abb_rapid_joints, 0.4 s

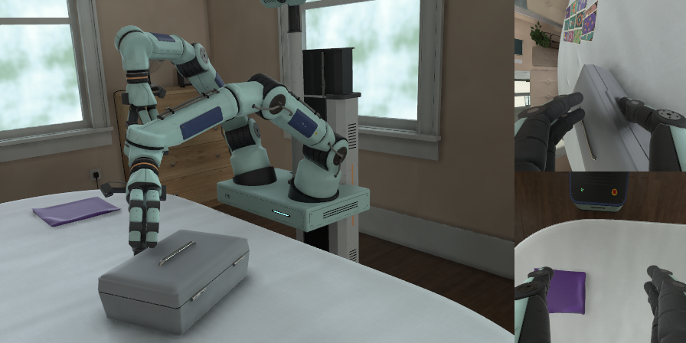R joints -35 45 -2 54 -52 113 -93, 613 43 190, 0 0 -100, 0 100 0, 152, tips 0 -92 177, 15 90 178, -15 90 178. L joints 5 50 3 57 -100 67 82, 863 512 85, 44 69 -58, -12 -59 -80, 58, tips 0 42 177, 15 -38 178, -15 -38 178. Torso joints 268. Camera 1224 1332 433, -60 -76 -24, -78 63 -5
T_ROB_R: MoveAbsJ [-34.9,45.0,-1.8,53.9,-52.4,112.9,-92.7], vmax, fine, tool0;
T_ROB_R: g_MoveTo 152.3;
T_ROB_R: Set_thumb [0.0,-91.8,176.7];
T_ROB_R: Set_index [15.2,90.1,178.2];
T_ROB_R: Set_middle [-15.2,90.1,178.2];
T_ROB_L: MoveAbsJ [5.1,50.3,3.0,57.2,-100.2,66.9,82.4], vmax, fine, tool0;
T_ROB_L: g_MoveTo 57.7;
T_ROB_L: Set_thumb [0.0,42.1,176.8];
T_ROB_L: Set_index [15.2,-38.1,178.2];
T_ROB_L: Set_middle [-15.2,-38.1,178.2];
Set_torso [267.6];

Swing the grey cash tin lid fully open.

T_ROB_L: MoveAbsJ [8.0,45.0,6.1,61.0,-97.5,62.2,86.3], vmax, fine, tool0;
T_ROB_L: g_MoveTo 53.7;
T_ROB_L: Set_thumb [0.0,38.2,176.5];
T_ROB_L: Set_index [15.2,-38.0,177.6];
T_ROB_L: Set_middle [-15.2,-38.0,177.6];
